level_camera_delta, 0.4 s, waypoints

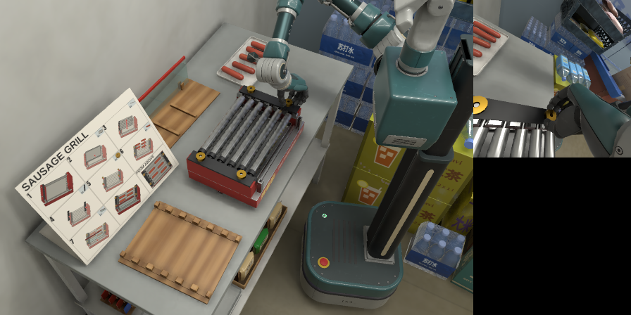R 173 1062 1057, -1 100 0, 76 1 65, 18, tips 14 30 124, 21 63 125, 4 65 125, -12 59 122, -28 61 109. Base. Camera 1196, 1 79 61, 100 -1 0

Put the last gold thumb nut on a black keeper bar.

R504502502499605500485t503518494i500491497m500493497r500500500l500500500 B500500500
